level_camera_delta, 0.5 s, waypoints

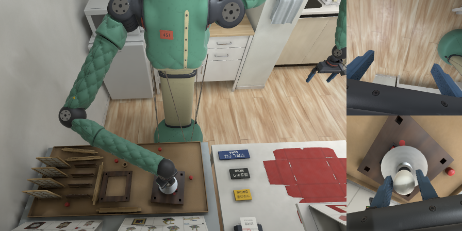R -63 1032 287, 0 100 0, 68 0 73, 44. L 838 830 818, 0 100 0, -100 0 2, 110. Base. Camera 1146, -3 82 57, 100 3 0

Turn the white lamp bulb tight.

R500500501500383500499 L500500500 B500500500
